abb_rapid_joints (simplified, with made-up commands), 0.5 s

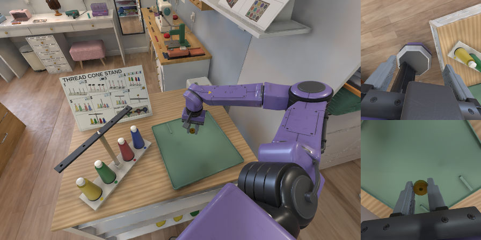R joints 127 84 37 112 61 88 -124, 422 -414 129, 0 -1 -100, 81 59 0, 27. L joints 137 66 55 119 74 109 -134, 427 278 313, 0 0 -100, 56 -83 0, 94. Torso joints 769. Base. Camera 109 -53 723, 50 -45 -74, -67 -74 0
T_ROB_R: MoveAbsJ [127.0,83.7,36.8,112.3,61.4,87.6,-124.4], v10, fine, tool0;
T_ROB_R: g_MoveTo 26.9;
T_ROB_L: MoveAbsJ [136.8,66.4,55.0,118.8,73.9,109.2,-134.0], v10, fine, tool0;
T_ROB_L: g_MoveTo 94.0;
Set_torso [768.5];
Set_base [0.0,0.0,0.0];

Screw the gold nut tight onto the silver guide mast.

T_ROB_R: MoveAbsJ [125.6,61.9,45.4,111.9,75.1,86.9,-123.3], v300, fine, tool0;
T_ROB_R: g_MoveTo 17.0;
T_ROB_L: MoveAbsJ [136.8,66.5,55.0,118.8,73.9,109.2,-134.1], v10, fine, tool0;
